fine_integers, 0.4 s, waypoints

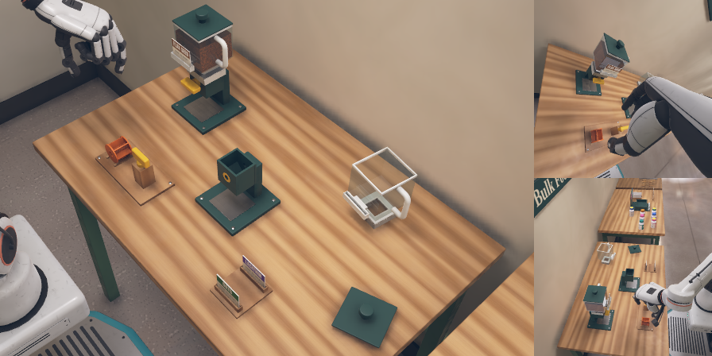R 469 243 258, -4 -12 -99, 80 -60 4, 51, tips 22 16 177, 22 113 178, 9 62 106, -14 57 94, -31 55 85. Base. Camera 14 -848 1169, 44 49 -75, 76 -65 1
46945,24345,25825,27276,13586,-1451,5083,2159,1558,17656,2194,11340,17790,858,6202,10590,-1377,5681,9384,-3051,5485,8499,0,0,0

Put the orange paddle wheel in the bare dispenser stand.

46306,24128,18591,28129,6681,-1322,2738,2160,3154,17658,2199,9498,17803,853,6195,10589,-1385,5667,9434,-3031,5504,8560,4,-8,1
